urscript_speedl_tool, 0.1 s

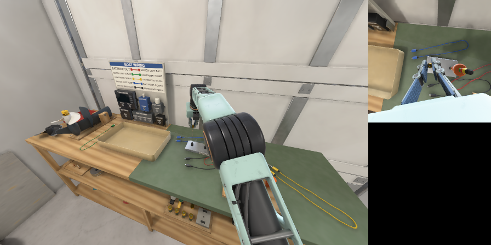R 56 421 655, -2 90 44, 100 -1 7, 15. Camera 616, 0 53 85, 100 0 0

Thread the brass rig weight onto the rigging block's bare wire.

speedl(in_tool([-0.069, -0.003, 0.153, 0.00, 0.00, 0.00]), a=5)
rq_move(237)
